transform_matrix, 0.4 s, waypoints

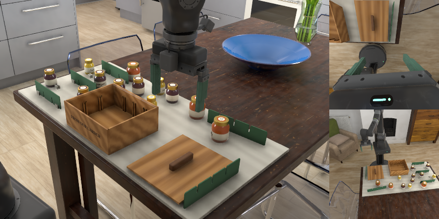R 421 -266 321, 0 0 -100, 0 -100 0, 110. Base. Camera -154 -689 697, 68 54 -50, 63 -77 2
matrix: 1.000 0.000 -0.001 0.421 0.000 -1.000 0.001 -0.266 -0.001 -0.001 -1.000 0.321; gripper: 0.110
base: 0.000 0.000 0.000

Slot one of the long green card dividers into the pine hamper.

matrix: 1.000 0.000 -0.001 0.421 0.000 -1.000 0.001 -0.267 -0.001 -0.001 -1.000 0.321
base: 0.068 0.074 -0.064
